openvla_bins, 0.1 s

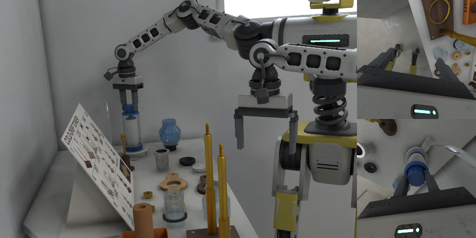R -184 -44 1701, 7 97 24, -84 -8 54, 41. L 199 61 1023, 6 97 24, -89 -6 46, 110. Base. Camera 1307, -6 -97 -24

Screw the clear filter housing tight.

128 128 128 129 138 131 72 128 128 128 128 128 128 255 128 128 128
